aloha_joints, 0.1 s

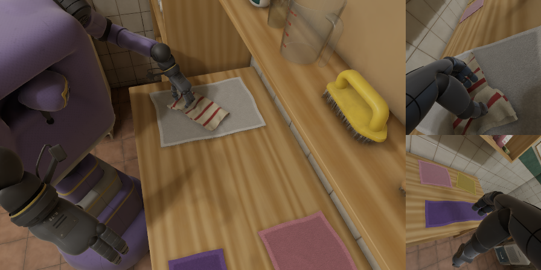R joints 97 41 -81 109 -118 86 -113, 527 -166 336, 0 0 -100, 100 0 0, 83, tips 17 -11 104, 26 92 107, 7 92 107. L joints -35 36 24 126 44 -56 -2, 300 419 51, 0 0 -100, -99 10 0, 44, tips 17 -11 106, 26 -70 106, 7 -70 106. Torso joints 407. Camera 760 -191 821, -31 52 -80, 86 51 0
[-0.611, 0.634, 0.421, 2.196, 0.764, -0.982, -0.029, 0.53, 0.017, -0.011, 0.106, 0.026, -0.070, 0.106, 0.007, -0.070, 0.106, 1.690, 0.717, -1.406, 1.907, -2.061, 1.494, -1.969, 1.00, 0.017, -0.011, 0.104, 0.026, 0.092, 0.107, 0.007, 0.092, 0.107, 0.407]

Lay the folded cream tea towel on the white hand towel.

[-0.603, 0.624, 0.397, 2.166, 0.752, -0.954, -0.044, 0.54, 0.017, -0.010, 0.106, 0.026, -0.070, 0.106, 0.007, -0.070, 0.106, 1.690, 0.717, -1.406, 1.907, -2.061, 1.494, -1.969, 1.00, 0.017, -0.011, 0.104, 0.026, 0.092, 0.107, 0.007, 0.092, 0.107, 0.407]
